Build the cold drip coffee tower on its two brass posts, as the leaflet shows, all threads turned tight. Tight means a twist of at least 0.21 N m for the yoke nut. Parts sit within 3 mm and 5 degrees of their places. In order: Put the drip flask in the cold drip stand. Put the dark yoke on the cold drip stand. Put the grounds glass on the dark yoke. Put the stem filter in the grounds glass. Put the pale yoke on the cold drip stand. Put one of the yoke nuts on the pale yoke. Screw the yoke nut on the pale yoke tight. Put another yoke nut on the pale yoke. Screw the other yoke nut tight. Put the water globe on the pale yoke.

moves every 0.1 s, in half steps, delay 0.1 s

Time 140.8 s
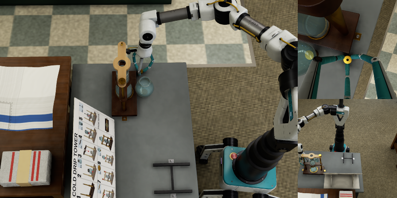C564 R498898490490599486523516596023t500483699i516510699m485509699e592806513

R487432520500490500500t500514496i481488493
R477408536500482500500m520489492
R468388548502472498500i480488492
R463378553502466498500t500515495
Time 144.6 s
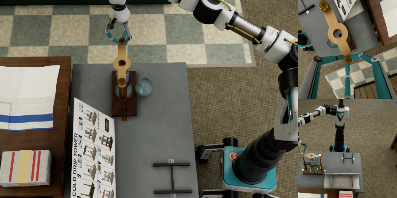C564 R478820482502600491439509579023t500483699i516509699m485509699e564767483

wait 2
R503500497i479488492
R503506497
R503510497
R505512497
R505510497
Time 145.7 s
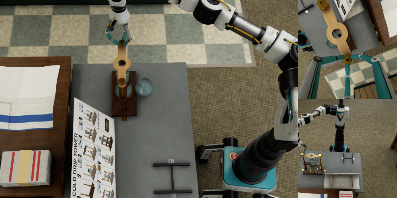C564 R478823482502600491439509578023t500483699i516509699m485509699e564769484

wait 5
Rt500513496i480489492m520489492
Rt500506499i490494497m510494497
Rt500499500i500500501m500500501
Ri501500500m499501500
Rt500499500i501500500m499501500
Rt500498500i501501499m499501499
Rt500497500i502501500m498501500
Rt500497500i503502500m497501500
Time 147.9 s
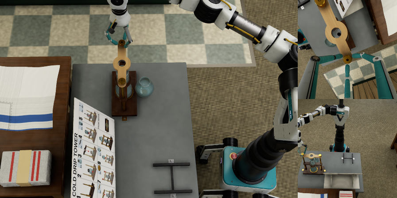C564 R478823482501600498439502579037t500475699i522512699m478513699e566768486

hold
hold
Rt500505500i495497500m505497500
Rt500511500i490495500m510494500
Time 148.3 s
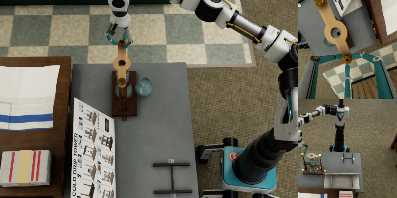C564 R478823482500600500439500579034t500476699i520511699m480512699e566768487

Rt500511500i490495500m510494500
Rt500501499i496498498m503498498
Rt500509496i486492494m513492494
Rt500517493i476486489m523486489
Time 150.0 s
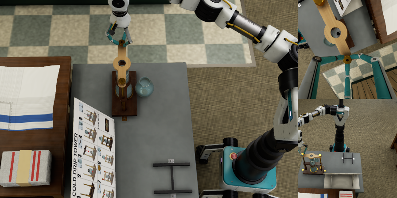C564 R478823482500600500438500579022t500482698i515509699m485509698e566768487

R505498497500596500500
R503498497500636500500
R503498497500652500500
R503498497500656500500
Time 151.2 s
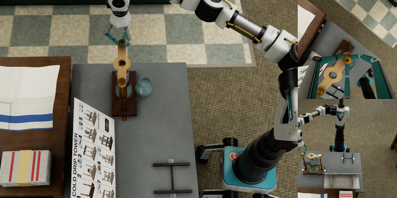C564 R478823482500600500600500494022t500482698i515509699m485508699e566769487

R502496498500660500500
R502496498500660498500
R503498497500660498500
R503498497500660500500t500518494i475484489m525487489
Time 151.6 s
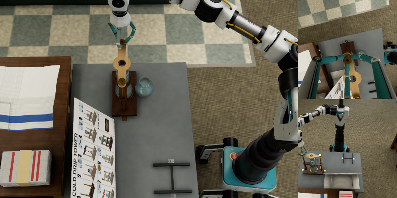C564 R478823482500600500560500420022t500483698i515509699m485508699e566769486

R505498497502660500500
R504498499502660500500
R504498499500660500500
R504498499500660500500
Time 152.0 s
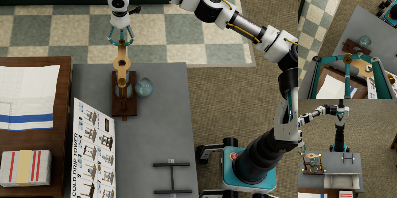C564 R478823482500600500479500402022t500483698i515509699m485509698e566769486

R504498499500660500500
R504496499500660500500
R503496497500652500500
R505496497500614500500
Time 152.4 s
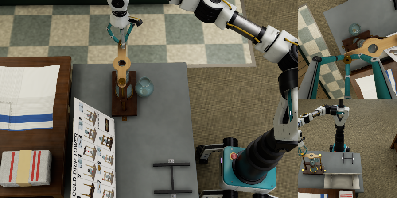C564 R478823482500600500412500452022t500483698i516509699m485509698e566769486

R505496497500560500500t500513496i480488492m519489493
R505496497500480500500t500505499i493496498m506496498
R503496497500412500500t500499500i501500500m499500500
R503496497500366500500t500499500i501500500m499501500
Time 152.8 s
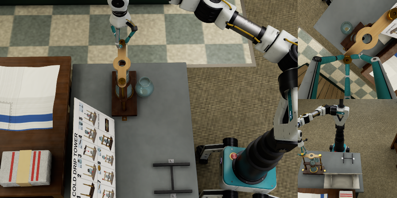C564 R478823482500600500408500461025t500481698i517510699m484510699e566769486

R503496497500344500500t500498500i501500500m499501500
R503496497500338500500t500498500i501501500m499501500
R505496497500334500500i502501500m498501500
R505496497500334500500
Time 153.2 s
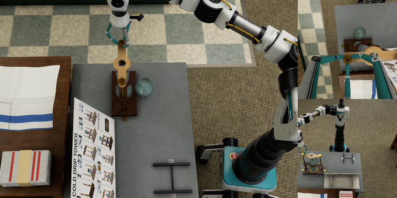C564 R478823482501600500468500405030t500479698i519511699m482511699e565769486

R503496497500334500500i502501500m498501500
R503496497500334502500t500498501m498501500
R503496497500334502500t500497501
R503498497500334502500i501501500m498500500
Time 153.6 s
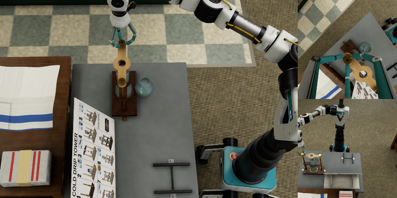C564 R478823482500600500554500416034t500477699i521512699m480512699e566769486

R504498499500334500500
R503498497500334500500t500499500
R503496497500334500500
R503496497500334500500
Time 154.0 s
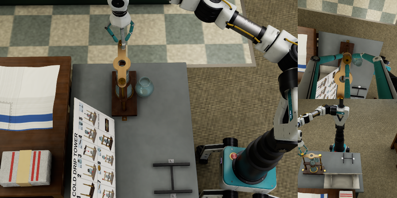C564 R478823482500600500599500490037t500475699i521512699m478512699e566769486

R503496497500334502500
R505496497500334502500
R505496497500334502500
R504496499500334500500
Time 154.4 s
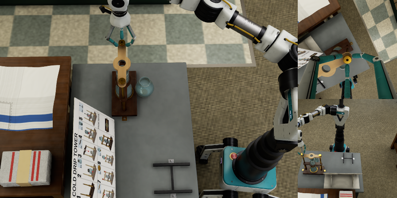C564 R478823482500600500578500563037t500475699i521512699m478512699e566768486

R502496498500334500500
R502498498500334500500
R503498497500334500500
R503496497500334500500
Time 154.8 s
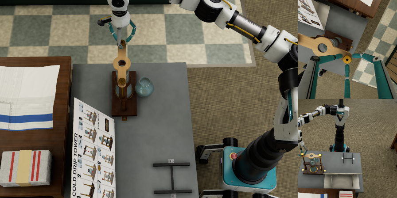C564 R478823482500600500489500599037t500475699i521512699m478512699e566768486

R503496497500334500500
R503496497500334500500
R505498497500342500500t500502500i498499500m502499500
R505498497500384500500t500508500i493496500m507496500
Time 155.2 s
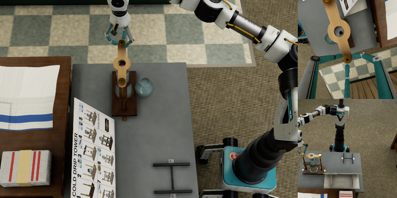C564 R478823482500600500416500554036t500476699i521512699m479512699e566768486

R505498497500430500500t500511500i490494500m510495500
Rt500502499i496498499m503498499
R502498498t500506497i490493495m510495496
Rt500513495i482488492m519490492
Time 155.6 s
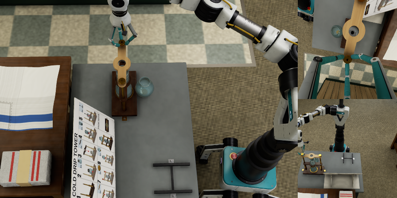C564 R478823482500600500404500527025t500481699i516510699m484509699e566768486

Rt500517494i478486490m522489491
Ri478486490
Ri477486490m521489491
R503496497500508500500
R505496497500550500500
R505496497500598500500
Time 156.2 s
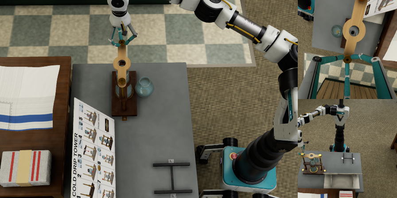C564 R478823482500600500404501528022t500482698i516509699m485508698e566768486

R505496497500638500500
R503496497500656500500
R503496497502664500500
R503496497502666500500t500518494i474485489m523487490
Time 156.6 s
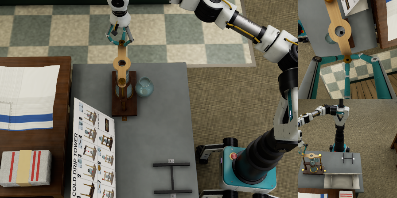C564 R478823482501600499445501583022t500482698i516509699m485508698e566768486

R503496497502666500500
R502496498502666502500
R502496498500666502500
R502496498500666502500
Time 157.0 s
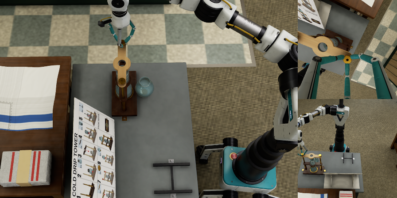C564 R478823482500600500530500595022t500482698i515509699m485508698e566768487

R502496498500666500500
R502496498500666500500
R504496499500668500500
R504496499500668500500
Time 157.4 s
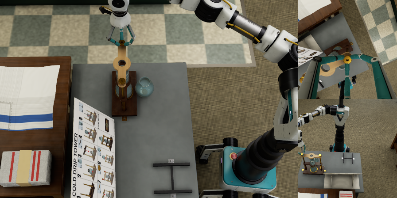C564 R478823482500600500593500537022t500483698i515509699m485508698e566769487

R504496499500668500500
R504496499500666498500
R504496499500666498500
R504496499500666500500
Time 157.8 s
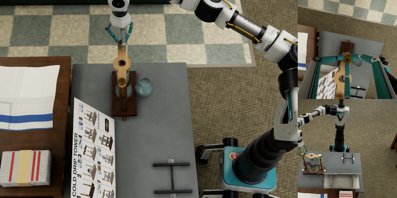C564 R478823482500600500587500450022t500482698i515509699m485508698e566769486

R504496499502666500500
R504496499502666500500
R504496499500666500500
R504496499500668500500
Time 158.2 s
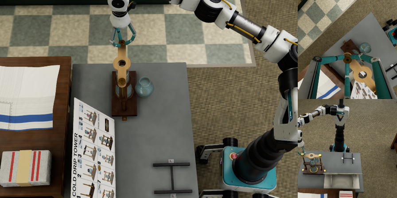C564 R478823482500600500516500401022t500483698i515509699m485508698e566769486

R504496499500668500500
R504496499500666500500
R505496497500666500500i475484489m524486490
R505496497500658500500
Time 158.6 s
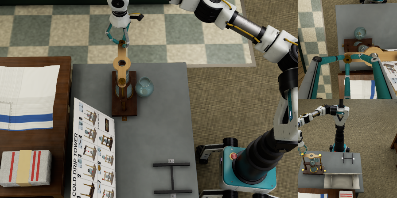C564 R478823482500600500433500426022t500483698i516509699m485509698e566769486

R505496497500618500500
R505496497500562500500t500513496i481488492m518489493
R505496497500482500500t500505499i493496498m506496498
R505496497500414500500t500499500i500501500m499500500
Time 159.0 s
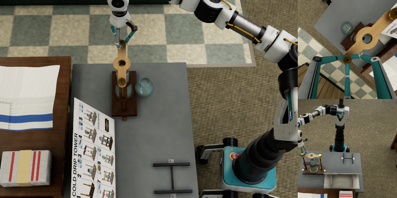C564 R478823482500600500403500476023t500482698i516509699m485509698e566769486

R505496497500366500500t500499500i501500500m499501500
R503496497500344500500t500498500i502499500m499501500
R503498497500338500500t500498500i502500500m499502500
R503498497500336500500t500498500i502501500
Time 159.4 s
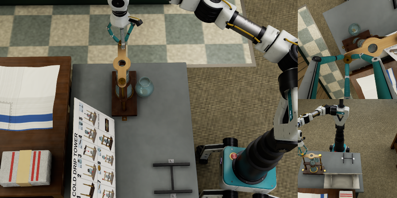C564 R478823482500600500438500421028t500480698i518510699m482510699e566769486

R503498497500334500500
R503496497500334500500
R503496497500334500500m499501500
R503496497500334502500
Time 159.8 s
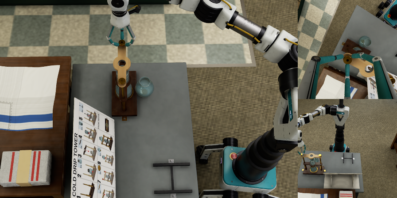C564 R478823482501600500522500403031t500479698i520511699m481511699e565769486

R503498497500334502500t500499500
R505498497500334502500t500498501i501501500m498500500
R505498497500334500500t500497501m498501500
R503498497500334500500
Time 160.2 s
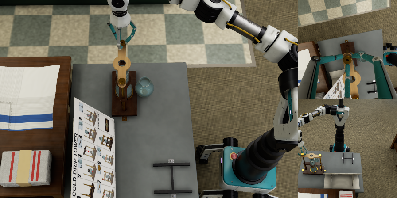C564 R478823482500600500590500456034t500477699i521512699m480512699e566769486

R503496497500334500500
R503496497500334502500
R503496497500334502500
R504498499500334502500
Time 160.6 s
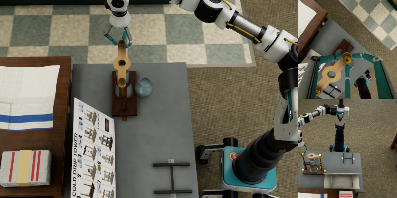C564 R478823482500600500590500543036t500476699i521512699m479513699e566769486

R504498499500334500500
R504498499500334500500
R503498497500334500500
R503496497500334500500
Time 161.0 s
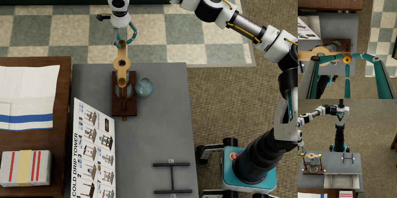C564 R478823482500600500524500597036t500476699i521512699m479513699e566769487

R503496497500334500500
R503496497500334500500
R503498497500334500500
R503500497500342500500t500502500i498499500m501499500
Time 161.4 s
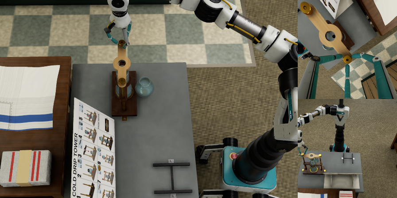C564 R478823482500600500439500579036t500476699i521512699m479513699e566768486

R503500497500382500500t500508500i493496500m506496500
R505498497500430500500t500511500i490494500m509494500
Rt500501500i499499500m501500500
Rt500506497i492494496m507497497
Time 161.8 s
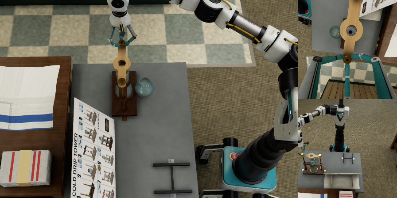C564 R478823482500600500405500530026t500481700i516510700m483509700e566768486

Rt500513495i483489492m516491493
Rt500518494i477486490m522488491
Rt500517494
Ri476486490m521487492
R502496498500508500500t500517494i475486489m521487491
R502496498500550500500m521486491
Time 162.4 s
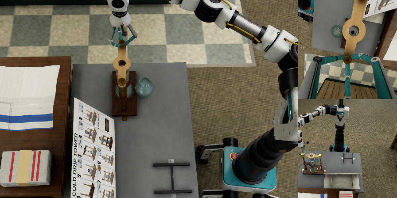C564 R478824482500600500404500528023t500483698i516509699m485510698e566769486

R502496498500598500500t500518494i474486489m522486491
R502496498500636500500t500519493i473485488m523486490
R502496498502656500500
R502496498502662500500m522486490
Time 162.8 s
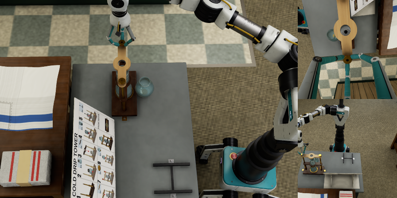C564 R478824482501600499428501570023t500483698i516509699m485509698e566769486

R505496497502666500500
R504496499502666502500
R504496499502666502500
R504496499500666500500
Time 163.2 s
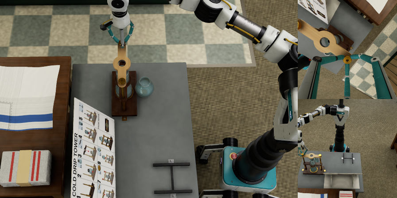C564 R478824482500600500509500600022t500482698i515509699m484508698e566769487

R504496499500666500500i475486489m523487490
R504496499500666500500
R504496499500666500500
R504496499500666500500
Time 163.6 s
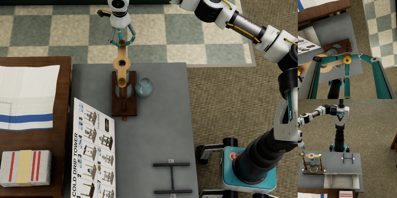C564 R478824482500600500583500556022t500482698i515509699m484508698e566769487

R504496499500666500500
R504496499502666500500
R505496497502666500500
R505496497500666500500i476484489m525487490
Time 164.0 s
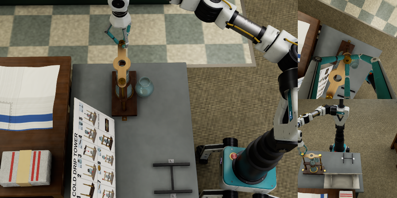C564 R478824482500600500596500471022t500483698i515509699m484509698e566769487

R505496497500666500500
R504496499500666500500
R505496497500666500500
R505496497500666500500
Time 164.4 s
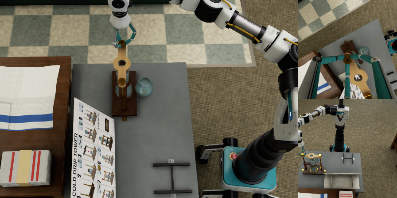C564 R478824482500600500537500407022t500483698i515509699m484509698e566769487

R505496497500666500500
R503496497500666500500
R503496497500666500500
R503496497500666500500
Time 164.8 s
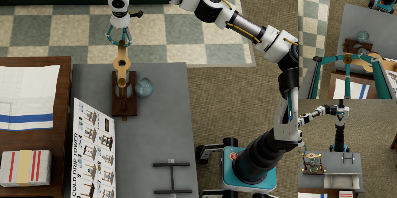C564 R478824482500600500451500413022t500483698i516509699m485510698e566769487

R504496499500658500500
R504496499500618500500t500518494i474485488m523486490
R502496498500562500500t500514496i480489492m517489493
R503496497500482500500t500505499i493496498m506496498
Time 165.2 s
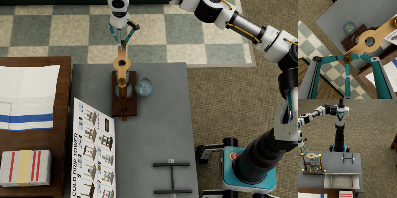C564 R478824482500600500404500472022t500483698i516509699m485510698e566770487

R503494497500414500500t500499500i501500500m499500500
R503496497500366500500t500499500i501500500m499501500
R505496497500344500500t500499500i501500500m499502500
R505498497500336500500t500498500i501500500m499502500
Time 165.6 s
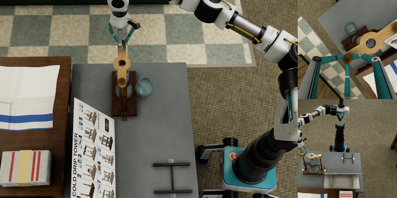C564 R478824482500600500423500436027t500481699i518510699m483510699e566769486

R503498497500334500500t500498500i502501500m499502500
R503496497500334500500m499501500
R503496497500334500500
R503496497500334500500t500499500i501501500m498500500
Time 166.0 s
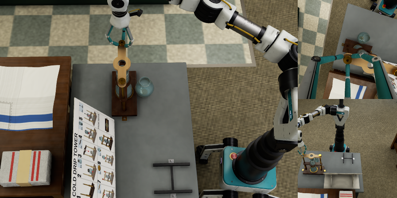C564 R478824482501600500501500400031t500479699i520511699m482512699e565769486

R503498497500334502500t500498500i501501500
R503498497500334502500t500497501i501501500m498500501
R505498497500334502500
R505496497500334500500
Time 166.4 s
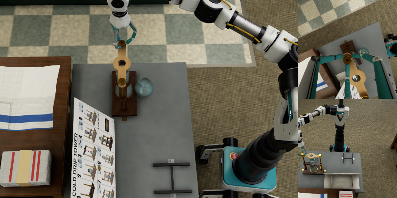C564 R478824482500600500579500438035t500476699i521512699m479512699e566769486

R505496497500334500500
R503496497500334500500
R502498498500334500500m499500500
R502498498500334502500
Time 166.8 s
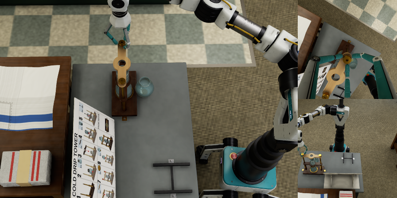C564 R478824482500600500597500523036t500475700i521512699m479512700e566769486

R502496498500334502500
R505496497500334502500
R505496497500336500500
R505498497500336500500
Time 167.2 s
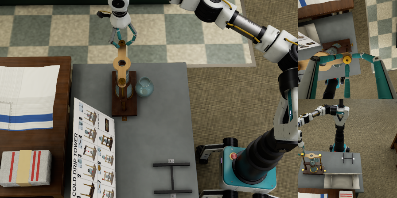C564 R478823482500600500544500590037t500475700i521512699m478512700e566769487

R503498497500334500500
R503498497500334500500
R502496498500334500500
R502496498500334500500
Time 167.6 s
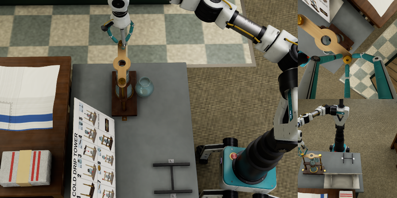C564 R478824482500600500458500591037t500475700i521512699m478512700e566769487

R503498497500342500500t500503500i498499500m503499500
R503498497500382500500t500509500i493496500m508496500
R503498497500430500500t500504500i498499500m502499500
Rt500506498i492495497m508495497
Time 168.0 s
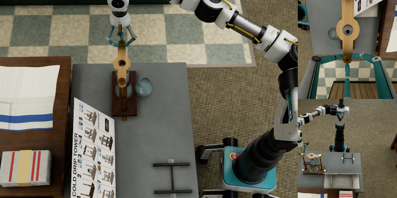C564 R478824482500600500408500540029t500480700i519510699m482511700e566769486

Rt500513495i484490494m516491494
Rt500519493i477486491m523487491
Ri478486491
Rt500514496i483488494m517492494
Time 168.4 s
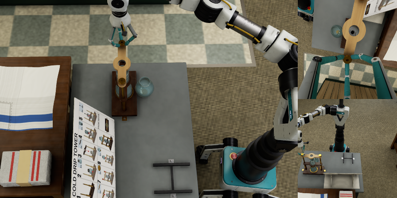C564 R478824482500600500404500527023t500482699i516510699m485508699e566769486

Ri483488493
Ri483487493
hold
hold
R503498495
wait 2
Rt500516495i481485492m520491493
Rt500518494i478483490m523490491
Rt500520492i475482488m525488489
hold
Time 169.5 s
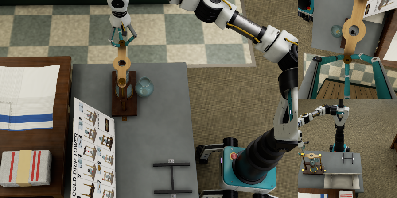C564 R478824482500600500404500527023t500482699i516509699m485509699e566769486

R503496497500526500500t500516494i479486491m520488491
R503496497500572500500t500518494i476485490m523486490
R503496497500618500500t500519494i474485489m524485490
R503496497500648500500i473487489m522484490
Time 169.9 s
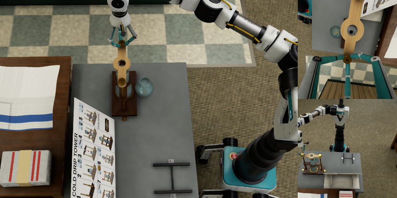C564 R478824482500600500411501545022t500482698i517506698m487511698e566769486

R503498497502660500500i473488489m522483489
R503498497502664500500
R503498497502666500500i473488489m522482489
R503498497500666502500
